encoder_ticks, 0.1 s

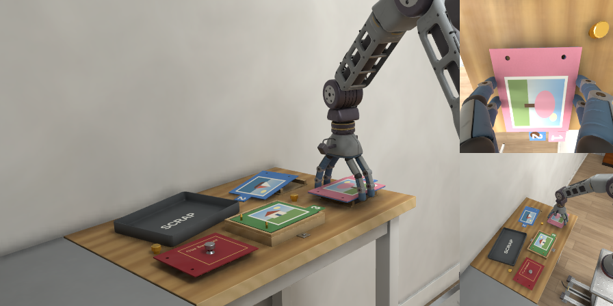R joints 19 26 108 0 46 -18, 784 -169 29, -1 1 -100, 100 -3 -1, 124, tips 19 -70 147, 18 70 147, -18 70 147, -18 -70 147. Torso joints 374. Base. Camera -68 998 492, 72 -65 -24, -68 -73 -6
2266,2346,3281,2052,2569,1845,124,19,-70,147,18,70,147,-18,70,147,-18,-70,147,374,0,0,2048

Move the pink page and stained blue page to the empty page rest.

2266,2350,3286,2050,2559,1847,122,19,-70,148,18,70,147,-18,69,147,-18,-69,147,374,0,0,2048
